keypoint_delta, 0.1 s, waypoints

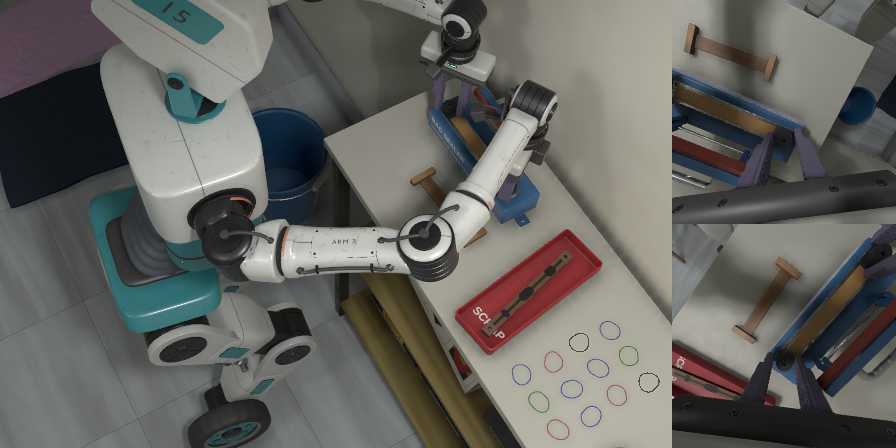R 309 1538 921, 0 100 0, 49 0 87, 35. L 209 1538 1102, 0 100 0, -88 0 48, 35. Base. Camera 1620, -1 88 48, 100 1 0

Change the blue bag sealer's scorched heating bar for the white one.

R500500501539500493461500505 L500500501494500460505500540 B500500500
